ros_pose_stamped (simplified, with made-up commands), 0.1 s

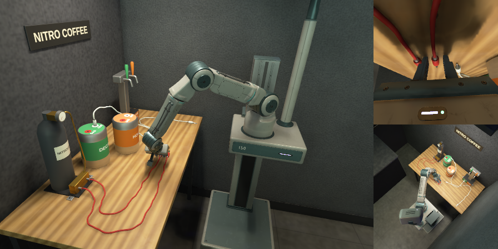R 184 -479 16, -64 -5 -77, 8 -100 0, 30. Base. Camera 1192 -129 738, -87 -19 -45, -23 97 4
pose: {position: {x: 0.1838, y: -0.4787, z: 0.0156}, orientation: {x: 0.939, y: 0.037, z: -0.341, w: 0.014}}
gripper: {position: 0.0303}
base: {forward: 0.0000, left: 0.0000, turn_left: 0.000}

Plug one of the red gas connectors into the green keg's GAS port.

pose: {position: {x: 0.1829, y: -0.4791, z: 0.0145}, orientation: {x: 0.939, y: 0.037, z: -0.341, w: 0.014}}
gripper: {position: 0.0003}
